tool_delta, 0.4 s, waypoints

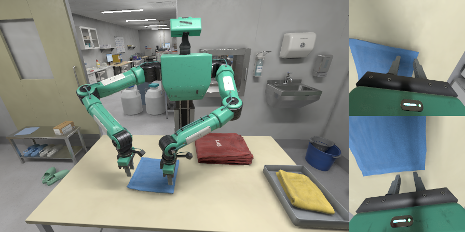R -255 606 641, 1 100 8, -12 8 -99, 36. L -38 610 583, 1 100 6, -14 6 -99, 37. Base. Camera 679, -2 42 91, 100 4 0

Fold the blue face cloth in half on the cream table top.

R503558532500500501500 L497530527500500500500 B500500500
